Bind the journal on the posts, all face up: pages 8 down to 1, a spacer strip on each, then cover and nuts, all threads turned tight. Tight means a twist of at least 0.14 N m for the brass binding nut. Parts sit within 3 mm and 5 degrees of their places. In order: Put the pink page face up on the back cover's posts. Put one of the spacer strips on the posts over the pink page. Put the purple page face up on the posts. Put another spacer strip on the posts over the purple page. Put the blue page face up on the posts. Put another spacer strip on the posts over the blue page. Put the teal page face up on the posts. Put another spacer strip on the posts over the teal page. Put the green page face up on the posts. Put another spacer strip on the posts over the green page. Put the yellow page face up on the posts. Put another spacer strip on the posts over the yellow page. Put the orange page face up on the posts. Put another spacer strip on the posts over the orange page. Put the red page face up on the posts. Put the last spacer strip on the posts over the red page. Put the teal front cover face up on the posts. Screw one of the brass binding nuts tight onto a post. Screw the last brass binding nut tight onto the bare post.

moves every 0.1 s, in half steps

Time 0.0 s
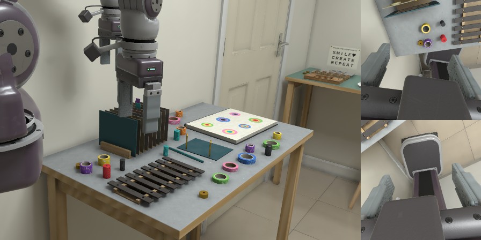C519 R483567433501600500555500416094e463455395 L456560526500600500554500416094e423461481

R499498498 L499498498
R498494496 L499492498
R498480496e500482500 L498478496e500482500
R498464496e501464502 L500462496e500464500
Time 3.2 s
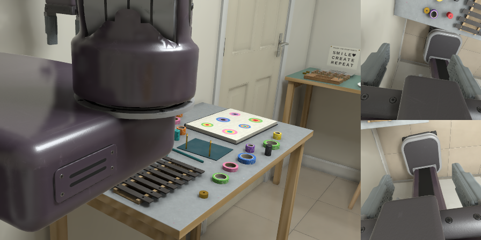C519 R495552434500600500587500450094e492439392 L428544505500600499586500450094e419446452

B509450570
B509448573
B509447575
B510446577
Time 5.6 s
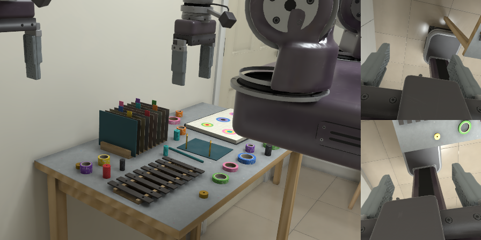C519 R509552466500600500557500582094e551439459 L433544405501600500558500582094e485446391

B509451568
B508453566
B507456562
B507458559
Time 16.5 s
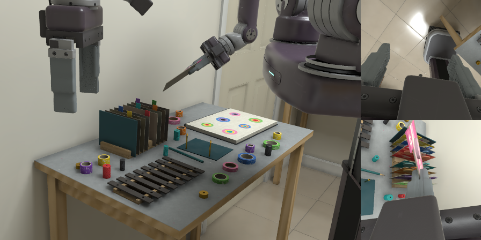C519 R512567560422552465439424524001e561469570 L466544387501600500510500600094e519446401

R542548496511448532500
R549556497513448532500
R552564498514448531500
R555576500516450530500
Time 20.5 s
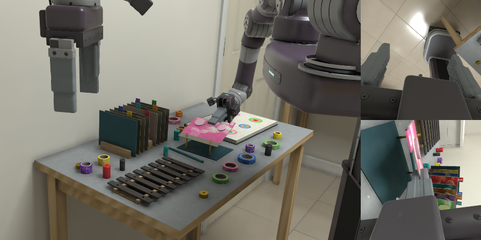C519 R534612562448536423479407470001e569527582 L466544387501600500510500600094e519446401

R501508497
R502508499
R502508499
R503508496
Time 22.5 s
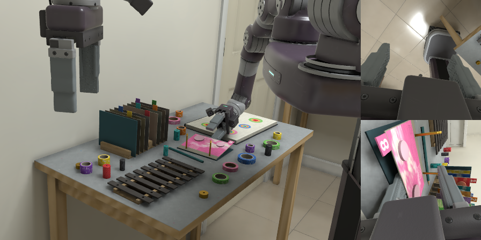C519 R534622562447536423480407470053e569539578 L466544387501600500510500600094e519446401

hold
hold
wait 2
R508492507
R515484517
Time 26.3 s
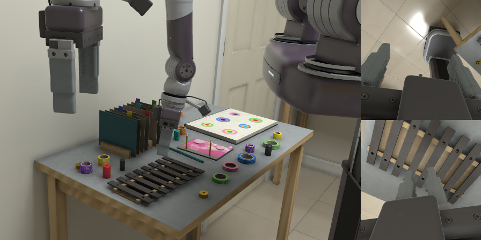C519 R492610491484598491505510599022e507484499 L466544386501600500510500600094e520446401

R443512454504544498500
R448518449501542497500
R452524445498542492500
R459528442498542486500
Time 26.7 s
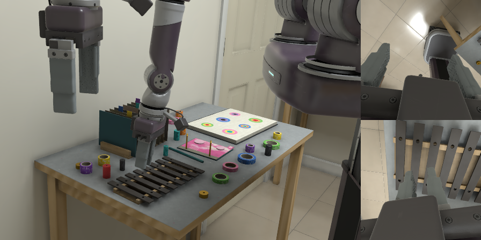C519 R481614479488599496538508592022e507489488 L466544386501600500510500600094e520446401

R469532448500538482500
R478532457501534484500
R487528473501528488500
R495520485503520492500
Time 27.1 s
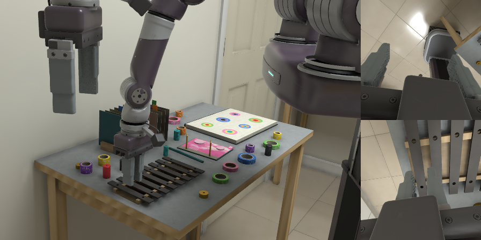C519 R477621471499600500559501581022e506500482 L465545386501600500510500600094e520446401

R500510496
R501502502500502500500
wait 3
R503498501
hold
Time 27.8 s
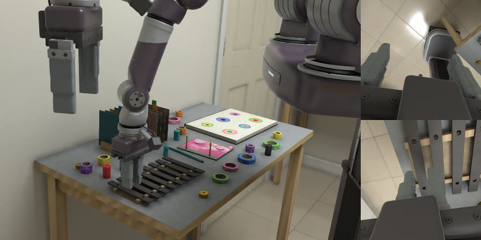C519 R476622470500600501561500579022e505502481 L466544386501600500510500600094e520446401

R504498503
hold
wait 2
R501500502
R501502502
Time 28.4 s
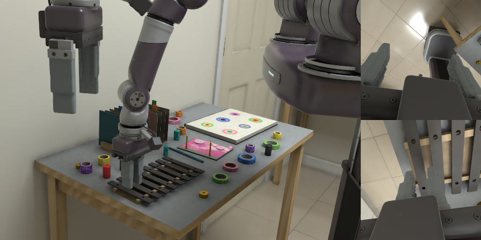C519 R476622471500600500561500579022e505502481 L466544386501600500510500600094e520446401

R499504503
R497506504
R497506504
R499506503498500501500
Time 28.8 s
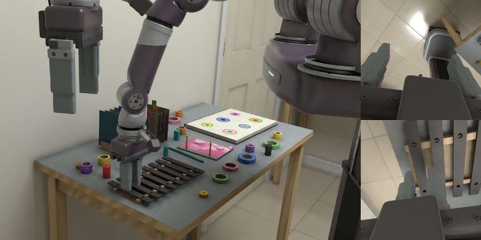C519 R476624471500600501561500579022e505504481 L466544386501600500510500600094e520446401

R499506503
R499508503
R499506503
R501506502
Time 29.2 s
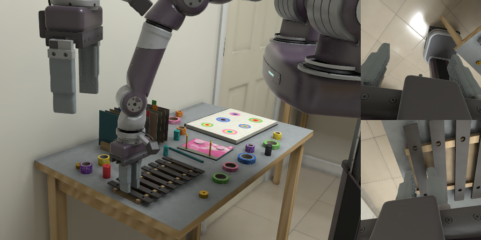C519 R475626471500600500561500579022e505506482 L466544386501600500510500600094e520446401

R501508502
R503508501
R503506501
R503504501
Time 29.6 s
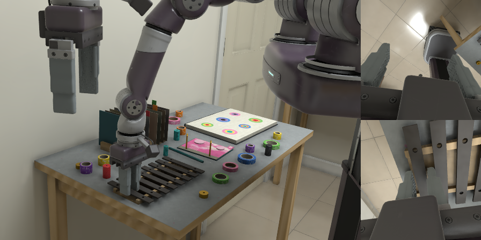C519 R475628471500600500561500579022e505508482 L466544386501600500510500600094e520446401

R501502502
hold
hold
R504498503500502500478
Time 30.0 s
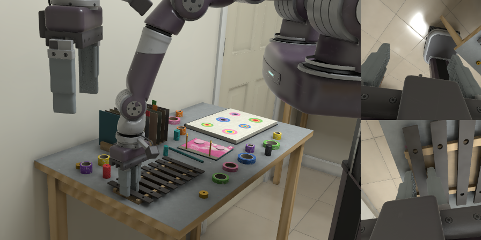C519 R475628471500600500561500579022e505509482 L466544386501600500510500600094e520446401

hold
hold
hold
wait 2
R504488505
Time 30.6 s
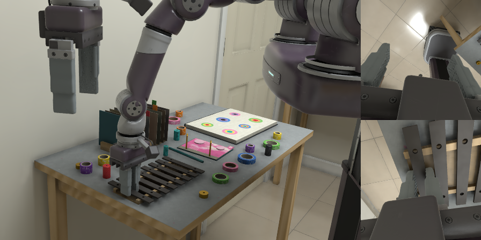C519 R475628472500600500562500579017e505509482 L466544386501600500510500600094e520446401

R510476513500498500500
R522468534
R538466557
R553464581500498500500
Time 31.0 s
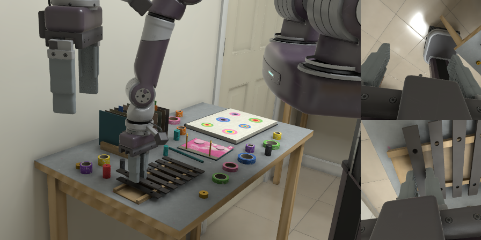C519 R481621480499600500561501579017e505500486 L466545386501600500510500600094e520446401

R566466597
R570468606
R572470610502498499500
R571474608e501468588 Le499502503
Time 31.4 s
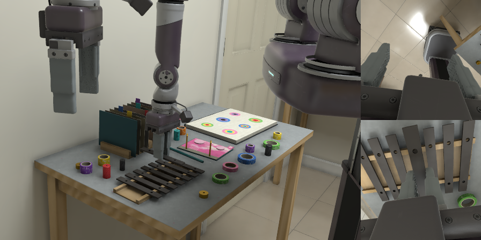C519 R495615504499600500560501580017e505489502 L466544386501600500510500600094e520446401

R572478606499498498500e508476598
R571482608e516482605 Le498502501
R569486609502498499500
R568490607502496499500
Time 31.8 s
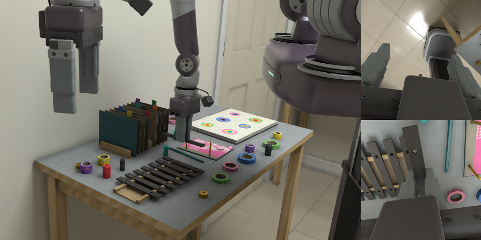C519 R510611527499600499558501581017e508485525 L466544386501600500510500600094e520446401

R565494600
R555502585504498498500
R541508569504498498500
R528512545502498499500
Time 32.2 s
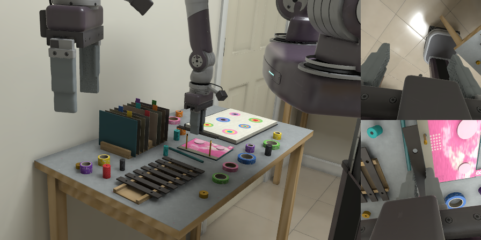C519 R520612543500600500557501582017e517485545 L466544387501600500510500600094e520446401

R516512524500498500500
hold
R504500503
hold
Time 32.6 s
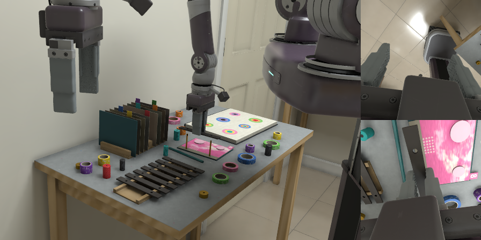C519 R522613546500600500556500583017e519487549 L466544387501600500510500600094e520446401

hold
R500504500
R498510501501502502500
R499510503
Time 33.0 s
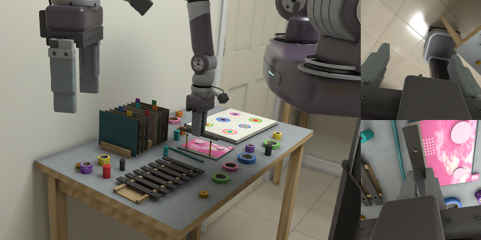C519 R522615546499600500557501582017e519488549 L466544387501600500510500600094e520446401

R501508502
R500506500
hold
hold
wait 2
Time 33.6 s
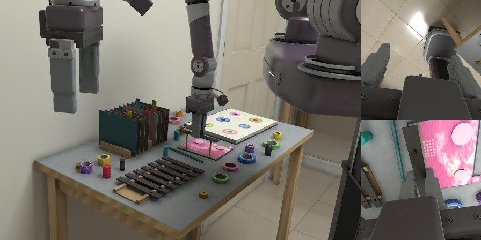C519 R522616547499600500557501582017e518489549 L466544387501600500510500600094e520446401

R502502499
R502506499
R502508499
R502508499
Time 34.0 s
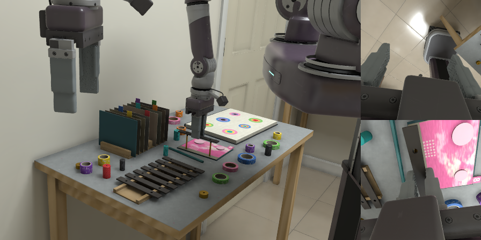C519 R522617547499600500557500582017e518490549 L466544386501600500510500600094e520446401

R502498499
hold
hold
hold
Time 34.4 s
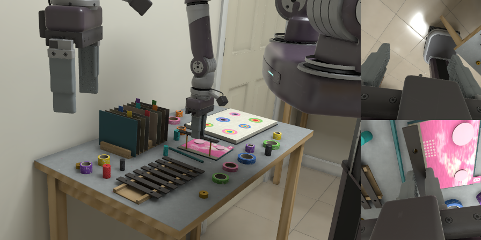C519 R522617546499600500557501582017e518490549 L465544387501600500510500600094e520446401

hold
hold
hold
R501496502498500501500
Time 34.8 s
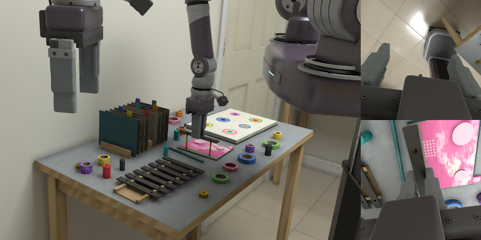C519 R522617546499600500557501582017e518490549 L466544387501600500510500600094e520446401

hold
R502494499
hold
hold
hold
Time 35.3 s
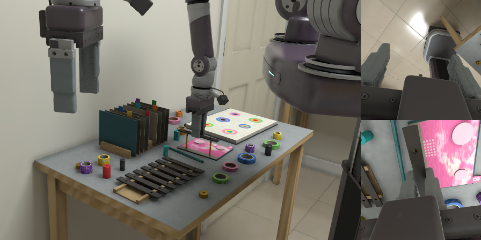C519 R522616547499600499557501582017e519489550 L466544387501600500510500600094e520446401

hold
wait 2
R504500500502500499500
R506502499
R505502497
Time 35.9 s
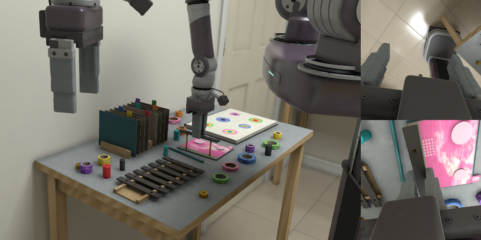C519 R522616546499600500557500582017e519490549 L466544387501600500510500600094e520446401

R504504498
R502506499
R502506499
R502506499
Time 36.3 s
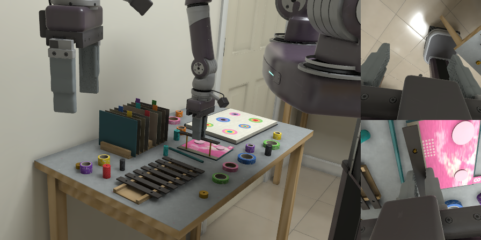C519 R522618546499600500557500582017e518491549 L466544387501600500510500600094e520446401

hold
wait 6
R502500499
R502500499500498500500
R502502499
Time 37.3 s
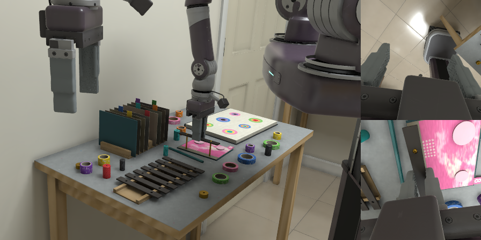C519 R522619546499600500556500583017e518492549 L466544387501600500510500600094e520446401

R502504499
R502506499
R502508499
R502508499
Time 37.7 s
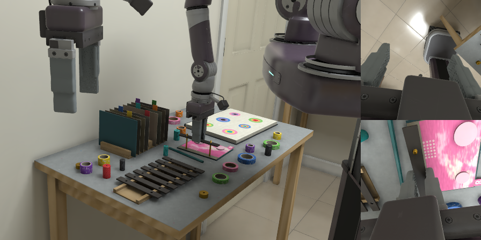C519 R522620546499600500556500583017e518493550 L466544387501600500510500600094e520446401

R502508499
R502508499
R503510501
R503510501
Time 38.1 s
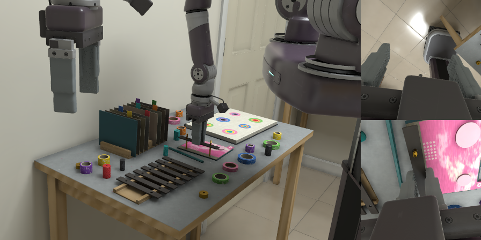C519 R522622546499600500556500583017e518496550 L466544387501600500510500600094e520446401

R502510499
R502508499
R502510499
R502510499
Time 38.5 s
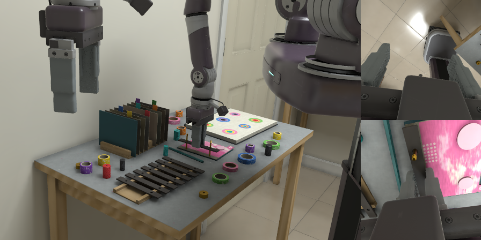C519 R522625546499600500556500583017e518498550 L466544387501600500510500600094e520446401

R500508500
R502508499
R502510499
R502510499
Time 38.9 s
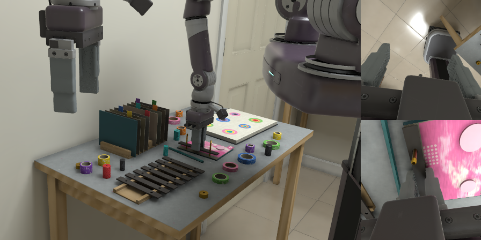C519 R522627546500600500556500583017e517501550 L466544387501600500510500600094e520446401

R500508500
R502508499
R503508501
R503504501500500500510
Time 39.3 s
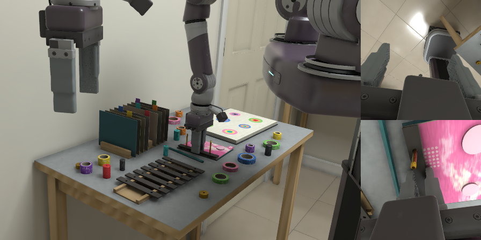C519 R522630546500600500556500583017e517503550 L466544387501600500510500600094e520446401

hold
hold
hold
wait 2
R498478501
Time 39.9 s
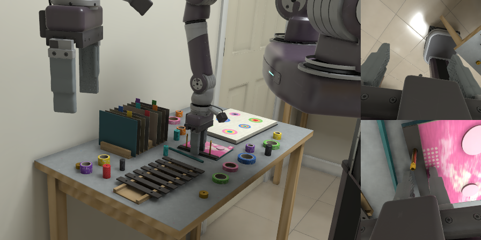C519 R522629546500600500556500583027e517503550 L466544387501600500510500600094e520446401

R495454504500500500484
R485426511
R472404520
R455396530500498500500
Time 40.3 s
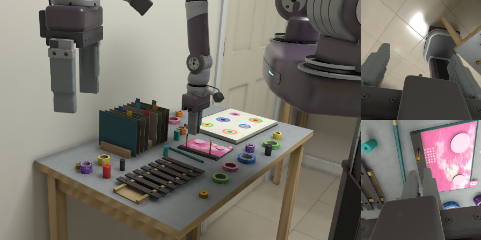C519 R517612550499600500556500583011e519488549 L466544387501600500510500600094e520446401

R441398539
R425410546e516430482 Le498500501
R412426552
R402444555498500501500
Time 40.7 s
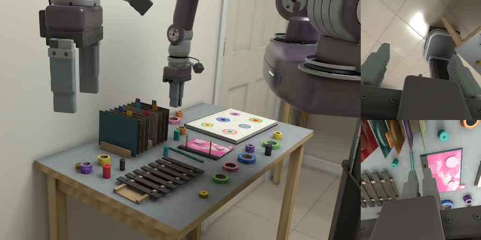C519 R500594560499600500555500583011e522472546 L466544386501600500510500600094e520446401

R400466556496500502500
R408486550495500503500
R427502541
R449510528497498504500
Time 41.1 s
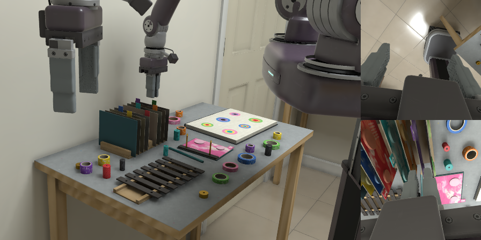C519 R481592570499600497555503583011e518478548 L465544387501600500510500600094e520446401

R474512515
R492506506
hold
hold
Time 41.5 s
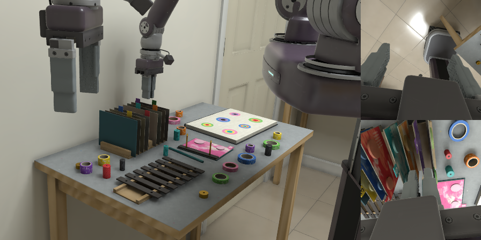C519 R479593571498600496555504584011e516481549 L466544387501600500510500600094e520446401

hold
R502506499
R502514499503502501500
R502522499
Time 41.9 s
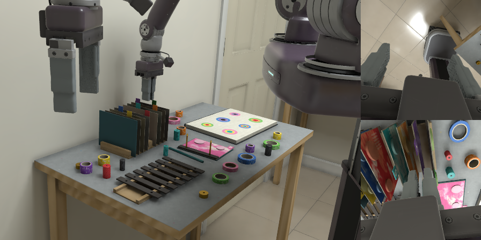C519 R479595571497600498555503583011e516482549 L466544387501600500510500600094e520446401

R502530499
R504534498
R504534498
R501528497502500499500
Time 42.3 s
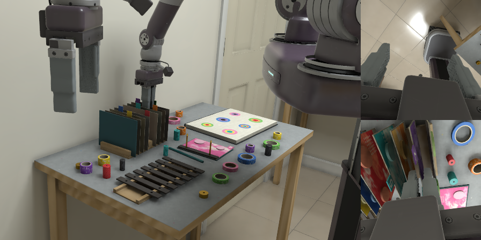C519 R479603571498600498555503583011e515488550 L466544387501600500510500600094e520446401

R501522497504500498500
R498514496505500497500
R500506496
R501500497502500499500
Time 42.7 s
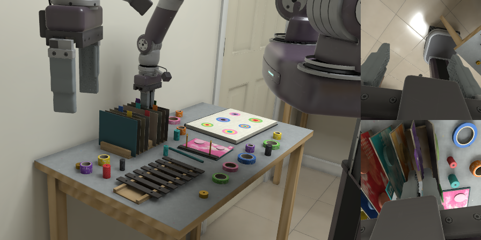C519 R478606571499600500555500583011e513492549 L466544387501600500510500600094e520446401

hold
hold
R502498499500500500489
hold
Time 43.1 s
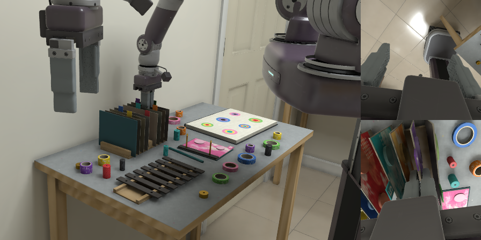C519 R478606571500600500555500583001e513492549 L466544387501600500510500600094e520446401

hold
hold
R502496499
R502492499
R502484499
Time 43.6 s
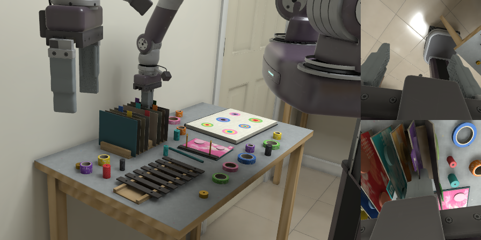C519 R478605571500600501555500583001e513491549 L466544387501600500510500600094e520446401

R502476499
R502474499
R504476498
R502480499
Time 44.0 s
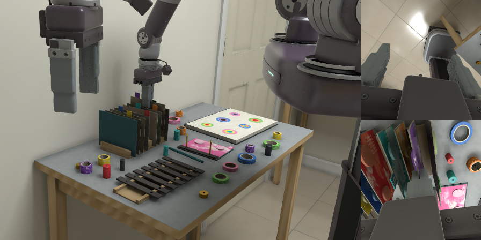C519 R478600571500600501555500583001e514487548 L466544387501600500510500600094e520446401

hold
R502496499
hold
hold
R502478499
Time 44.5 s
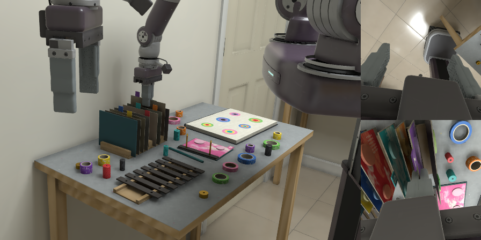C519 R479599571500600500555500583001e514486548 L466544387501600500510500600094e520446401

R502454499
R502426499
R504406498
R509400496
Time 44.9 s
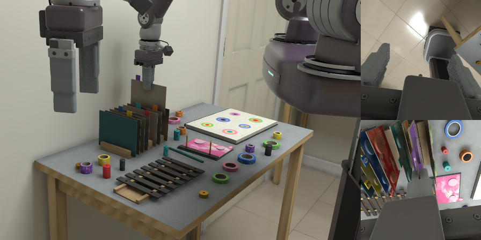C519 R479582570499600501555500583001e517475546 L466544387501600500510500600094e520446401

R515402495
R530416493500498500500
R540432492502498504500
R544442499507496510500
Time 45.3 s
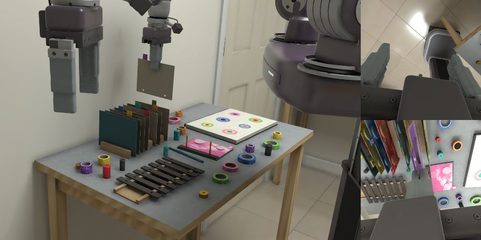C519 R485565569496600502554500584001e526459542 L466544387501600500510500600094e520446401

R541448512514494516500
R531454528520492524500
R519458540524492528500
R515460550530492530500
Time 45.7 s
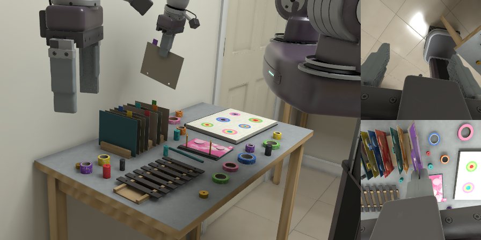C519 R491556576477596518550496587001e537448539 L466544387501600500510500600094e520446401

R516462557532492527500
R515466555533490522500e540492492 Le498498501
R518468551533486518500e546508485 Le498498501
R524472551534482511500
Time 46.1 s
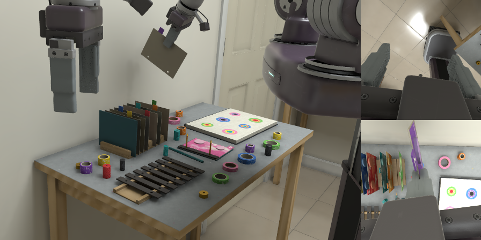C519 R493549588460584537543481588001e547446537 L466544387501600500510500600094e519446401

R533474551540474505500
R536480545542466500500
R535490532537458494500
R529502520532452489500
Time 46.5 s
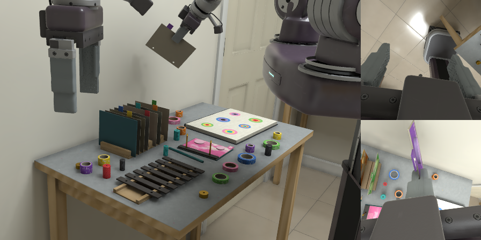C519 R500546596449572546517455588001e553446539 L466544387501600500510500600094e519446401

R524510509531450490500
R521516497528448489500
R519522489524448491500
R515526484521448492500
